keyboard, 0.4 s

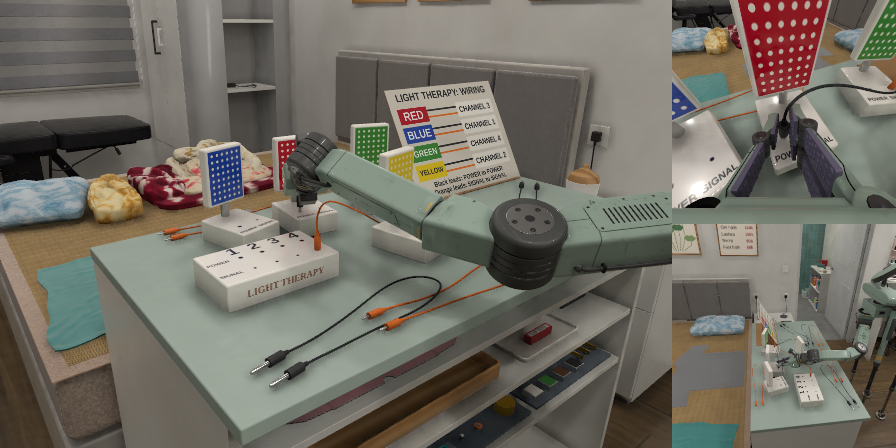R -74 342 1064, -16 51 84, 98 -2 19, 12. Base. Camera 1272, 0 36 93, 100 -1 0

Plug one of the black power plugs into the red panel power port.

> a1 f15 x12
